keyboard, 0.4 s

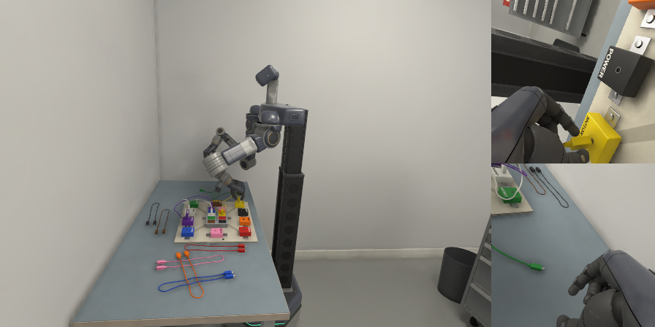R -220 519 1804, 9 99 -11, -76 0 -65, 15, tips 15 26 125, 15 69 126, 6 43 74, -10 40 66, -22 39 59. L -6 622 1441, 9 87 48, -99 2 16, 10, tips 15 -29 125, 15 -62 126, 7 -45 63, -10 -43 56, -22 -42 51. Base. Camera 1485, 1 27 96, 100 -5 0

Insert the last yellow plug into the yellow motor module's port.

R> w1 x1 L> r2 w2 k3 l1 x1 middle -1 2 7 ring 0 3 7 little 1 2 7
